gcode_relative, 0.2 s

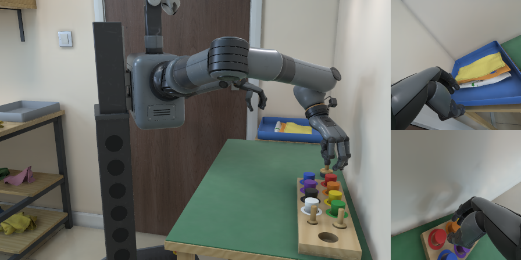R 474 -476 862, 1 -2 -100, 6 -100 2, 28, tips 16 25 124, 26 69 125, 6 69 125, -13 40 67. L 571 244 876, 17 0 -99, -99 4 -17, 37, tips 17 -20 124, 26 -73 125, 6 -73 125, -15 -73 121. Base. Camera -157 -1297 1220, 26 93 -26, 96 -27 -1

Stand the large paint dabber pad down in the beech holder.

T1 G91 G1 X21.2 Y36.0 Z-2.2 A0.0 B0.0 C0.0 S28.8
T2 G91 G1 X0.0 Y0.0 Z0.0 A0.0 B0.0 C0.0 S36.8
